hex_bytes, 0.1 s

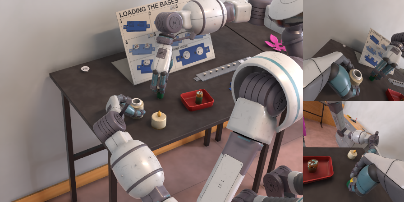R 84 1161 1594, 0 100 0, -34 0 -94, 16, tips 22 39 153, 30 74 154, 6 76 155. L -15 1179 1480, 67 49 56, 64 -1 -76, 47, tips 22 -25 153, 30 -92 155, 6 -93 155. Camera 1214, 2 61 79, 100 -4 0

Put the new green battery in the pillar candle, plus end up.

8007FE751800800800FE4800800800800800800800800800800800800800800800BB6800800800800800800800800800
